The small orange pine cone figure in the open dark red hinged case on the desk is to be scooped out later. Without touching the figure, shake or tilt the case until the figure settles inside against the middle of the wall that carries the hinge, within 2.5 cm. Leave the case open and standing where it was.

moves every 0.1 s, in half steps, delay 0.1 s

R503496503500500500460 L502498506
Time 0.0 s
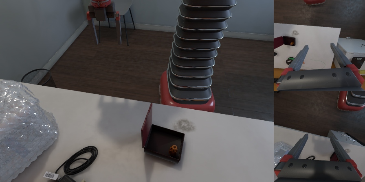C549 R470591388500600500600500496080e493489418 L611551321500600500600500496080e628480368

R501492483497502500460
R498486452494504502460
R499478413490508501470e491510463
R501470385487510503500e494532463
R505462371484512503500e500540463
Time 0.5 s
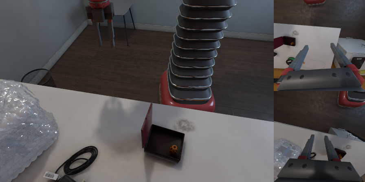C549 R470588375500600496600500493034e492491413 L611551322500600500600500496080e628479368

R510458369483514504500
R523452371483514504500
R540450375483514504500
R559448382484514503500
R573446389483514504500
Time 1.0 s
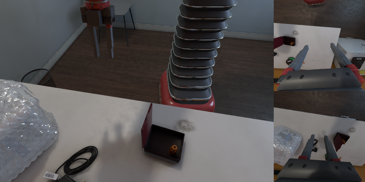C549 R474580350497599486599501484034e495494404 L611552321500600500600500496080e628479368

R586446401483512504500
R602452414483512504500e569500466 Le496498498
R614458427483512502500e571514481 Le497498500
R623468438483512502500e576516487 Le497498497
R611490451483512502500
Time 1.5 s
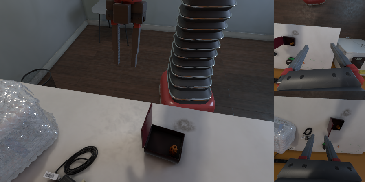C549 R496570328492596473596501473034e512493395 L611552322500600501600500496080e628479368

R589516459486510502500
R556530475490508501500
R529520488
hold
hold
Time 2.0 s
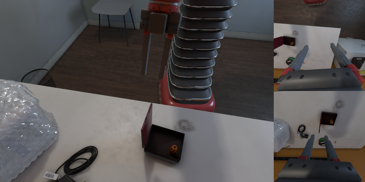C549 R509573322489594468595500468034e520494393 L611552321500600501600500496080e628479368

hold
hold
R501496502
R501498502 L504500505
R501506502e502514493 L504508505e499512498
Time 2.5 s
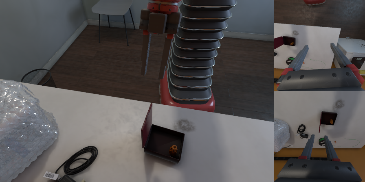C549 R508573322489594467595500468034e520494393 L611552322500600500600500496080e628479368

R503522503e502528496 L502522506e499528498
R503542503e502544493 L502542506e496544498
R503554503e502552493 L504554505e499554498
R501556502e502556493 L504558505e499556498
R503556503e502558493 L504558505e499558498
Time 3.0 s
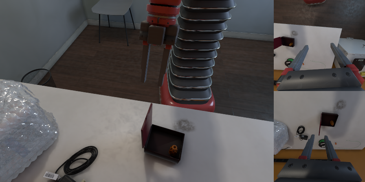C549 R508582322489594467595499468034e520503393 L611561321500600500600500496080e628488368

R503546503e502552496 L502548506e497550500
R504546505e502552496 L502546506e497550500
R503546503e502554496 L502548506e497550500
R501544504e502554496 L502544506e496550498
R500530503e500544497 L502532506e496538498
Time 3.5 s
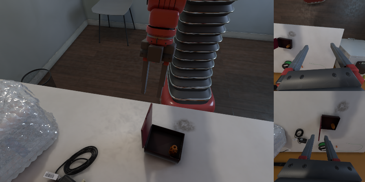C549 R509593322489594467595500468034e520514393 L611572322500600500600500496080e628499368

L504514505
R501500502
hold
hold
hold
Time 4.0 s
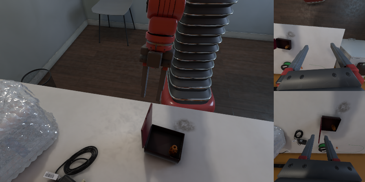C549 R508595322489594467595500468034e520517393 L611574322500600500600500496080e628502368

R499528490499500498500
R499556480498500494492
R499578474
R499582474499500496482
R499570480
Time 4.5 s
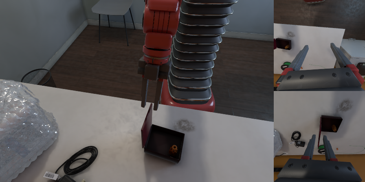C549 R508607318493594467595496468016e520525388 L611574321500600500600500496080e628502368

R498554486498500501500
R499532493
hold
L502498506
R503498503500500500484
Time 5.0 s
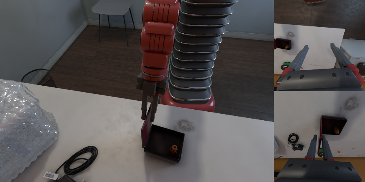C549 R507614315492594466595497468016e521532385 L611574321500600500600500496080e628502368

hold
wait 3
L502498506
R503496503
hold
hold
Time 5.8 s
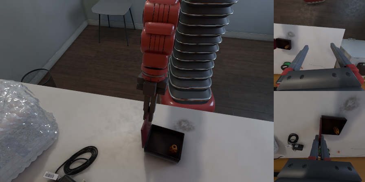C549 R507614315492594467595497468005e521532385 L611574321500600500600500496080e628502368

hold
hold
R505494506
hold
R505492506
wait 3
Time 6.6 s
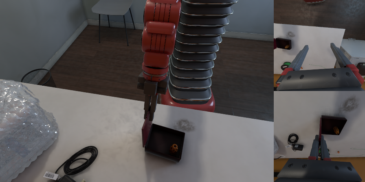C549 R508614316492594467595497468005e521531385 L611574321500600500600500496080e628502368

hold
R501492504495500494500
R502488506491500487500
R504490507489500478500
R508494506486500472500
R510502505486500472500
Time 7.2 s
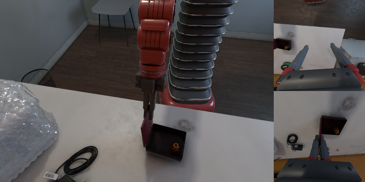C549 R508613316500593463594487468005e517535390 L611574322500600500600500496080e628502368

R505500503486500478500
R508504506490500482500
R503498503492500488500
R505498503495500491500
hold
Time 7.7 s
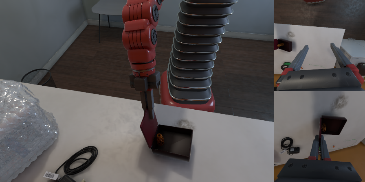C549 R509614317514589456591471470005e514543395 L611574322500600500600500496080e628502368

hold
hold
R500492503505500512500
R498490501513500524500
R497490500516500534500
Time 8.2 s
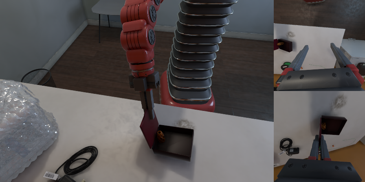C549 R508613317512589456591473470005e515541393 L611574321500600500600500496080e628502368

R497494500517500535500
R497496500514500528500
R501500502510500518500
hold
hold
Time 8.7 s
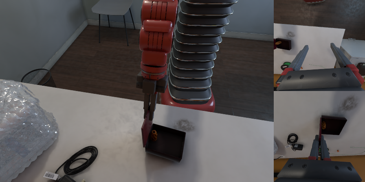C549 R508613316493594466595496468005e521532386 L611574321500600500600500496080e628502368

hold
hold
R503496503500500500523
hold
hold
hold
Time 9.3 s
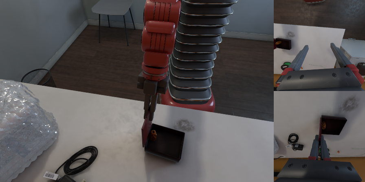C549 R508614316492594467595497468016e521532386 L611574321500600500600500496080e628502368

hold
hold
R503494503498500501508
R504476510
R506450519500500500514e493458514
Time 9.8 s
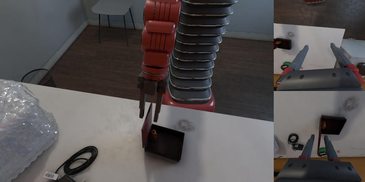C549 R508613316492594466595497468036e521531386 L611574321500600500600500496080e628502368

R508418530e488434526 Le495500497
R509398537500500500500
R511400540
R510410536
R510442523
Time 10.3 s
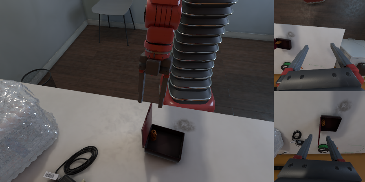C549 R509596322491594466595497468050e519517395 L611574322500600500600500496080e628502368

R505468512
hold
R503496503
hold
hold
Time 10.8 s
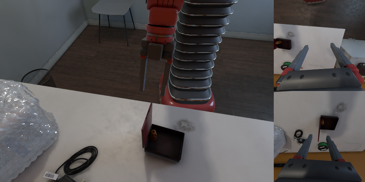C549 R510591324492594466595497468050e519516396 L611574321500600500600500496080e627502368

hold
hold
hold
hold
hold
